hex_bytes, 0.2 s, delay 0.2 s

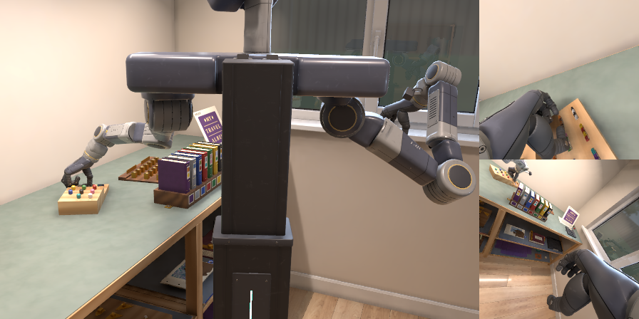R 459 300 1308, 0 99 14, -60 -11 79, 50, tips 15 14 124, 21 79 125, 4 79 125, -13 80 122, -27 82 109. L -579 569 1543, 0 100 1, 99 0 12, 13, tips 17 -28 105, 17 -67 107, 6 -44 74, -10 -40 66, -22 -39 60. Base. Camera 590, 0 28 96, 100 -2 0

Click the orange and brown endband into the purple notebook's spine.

8008008008008008007AE800800800800800800800800800800800800800800800800800800800800800EAB8078127FE800800800800800800800800800800800800800800800
